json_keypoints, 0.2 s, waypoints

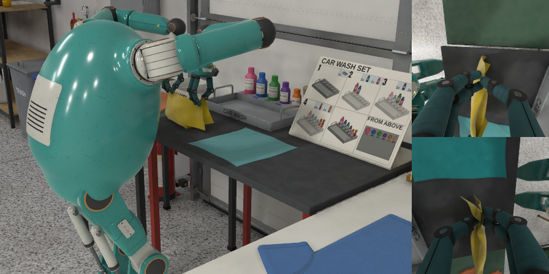R 372 7 919, -14 0 -99, -99 1 14, 1, tips 0 -8 144, 12 11 146, -12 10 147. L 382 206 918, -14 0 -99, 99 0 -14, 0, tips 0 8 143, 12 -6 145, -12 -1 146. Base. Camera -768 -1503 1468, 57 74 -34, 79 -61 -1
{"right": {"points": [388.9, 7.0, 1037.3, 382.1, 6.5, 917.1, 361.6, 6.7, 920.0], "thumb": [0.0, -7.7, 143.5], "index": [11.5, 10.8, 146.0], "middle": [-11.5, 9.6, 146.7]}, "left": {"points": [399.5, 206.4, 1036.9, 392.3, 205.9, 916.7, 372.5, 205.9, 919.6], "thumb": [0.0, 8.2, 143.4], "index": [11.5, -5.9, 145.2], "middle": [-11.5, -1.1, 146.0]}, "base": [0.0, 0.0, 0.000]}

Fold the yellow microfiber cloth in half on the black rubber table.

{"right": {"points": [409.6, 6.6, 1016.3, 406.4, 6.1, 895.9, 386.6, 6.3, 898.1], "thumb": [0.0, -2.4, 141.4], "index": [11.5, 5.6, 144.1], "middle": [-11.5, 2.7, 144.0]}, "left": {"points": [420.9, 206.5, 1016.0, 417.1, 206.3, 895.6, 397.2, 206.3, 897.9], "thumb": [0.0, 4.1, 141.9], "index": [11.5, -2.1, 143.3], "middle": [-11.5, 4.9, 142.9]}, "base": [0.0, -0.2, 0.000]}
